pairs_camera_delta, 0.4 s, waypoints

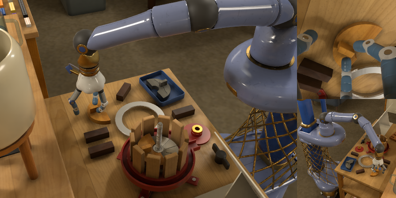R -182 24 1150, -2 73 68, 90 -28 33, 51, tips 0 -58 146, 19 10 146, -18 10 147. Base. Camera 843, 3 -74 -68

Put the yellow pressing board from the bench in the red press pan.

position x=+0 y=+5 z=+4 rotation rx=-0.1 ry=-0.1 rz=+0.1 grip=-1 thumb thumb_x=+0 thumb_y=+0 thumb_z=+0 index index_x=-2 index_y=-1 index_z=+1 middle middle_x=+2 middle_y=-1 middle_z=+0
